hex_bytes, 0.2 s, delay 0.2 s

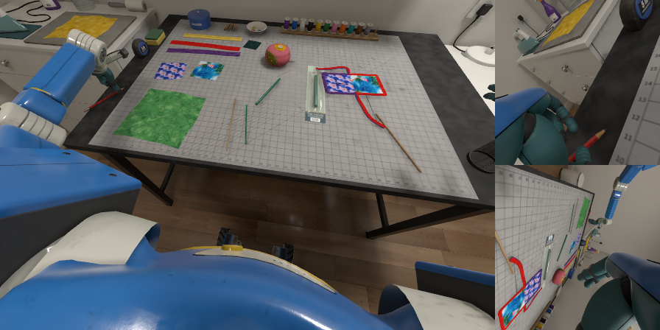R 594 263 327, 3 47 88, -100 0 4, 96, tips 15 -12 123, 21 106 124, 4 106 126. L -531 476 620, 0 100 0, 80 0 -60, 13, tips 17 -27 107, 18 -66 108, 6 -43 74. Base. Camera 1292, 0 87 50, 100 0 0

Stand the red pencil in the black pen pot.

8008008008008008000008008008008008008008008008007F07F982D7F38077F3DEA800800800800800800800800800800800800
